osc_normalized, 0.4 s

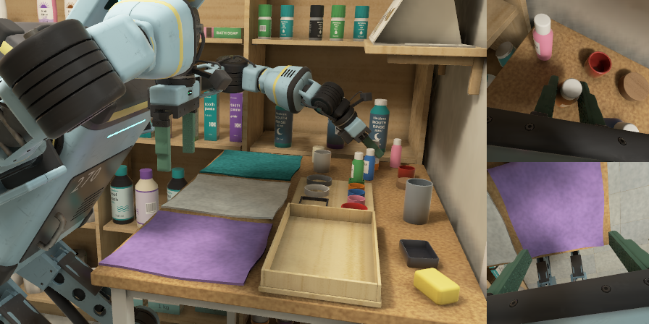R 340 -134 180, 0 0 -100, 0 -100 0, 110. L 706 472 59, 69 17 -70, 25 -97 1, 28. Base. Camera 620 -892 397, -20 94 -27, 98 22 2

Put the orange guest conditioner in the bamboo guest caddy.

[0.000, 0.000, 0.000, 0.000, 0.000, 0.000, -1.00, -0.203, -0.154, 0.343, 0.011, 0.001, -0.021, 0.57, 0.000, 0.000, 0.000]
